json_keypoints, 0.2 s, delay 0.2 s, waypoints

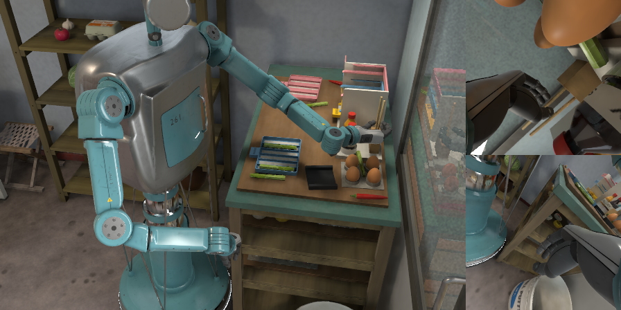R 351 -117 683, 0 0 -100, -10 100 0, 19, tips 15 30 124, 24 64 125, 6 64 126. L 605 476 925, -6 100 -1, -100 -5 8, 17, tips 15 -31 124, 24 -63 125, 6 -63 125. Base. Camera 891 -976 1836, -42 69 -59, 87 50 -3
{"right": {"points": [350.2, -117.7, 803.4, 352.5, -136.8, 683.3, 348.8, -97.8, 683.5], "thumb": [14.6, 29.9, 124.2], "index": [24.0, 63.9, 125.5], "middle": [6.2, 64.2, 125.6]}, "left": {"points": [611.8, 356.3, 926.6, 586.9, 475.1, 926.4, 623.4, 477.1, 923.5], "thumb": [14.7, -31.2, 124.1], "index": [24.0, -62.6, 125.1], "middle": [6.4, -63.2, 125.0]}, "base": [0.0, 0.0, 0.000]}

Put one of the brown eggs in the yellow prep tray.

{"right": {"points": [350.1, -118.2, 803.2, 352.1, -136.9, 683.2, 348.4, -98.5, 683.3], "thumb": [14.7, 29.5, 124.4], "index": [24.0, 63.7, 125.4], "middle": [6.1, 63.3, 125.5]}, "left": {"points": [613.2, 330.7, 930.9, 588.7, 449.6, 931.8, 625.7, 451.5, 928.8], "thumb": [14.9, -31.4, 124.1], "index": [24.0, -62.1, 125.2], "middle": [6.4, -63.6, 125.0]}, "base": [-0.2, 0.7, 0.000]}
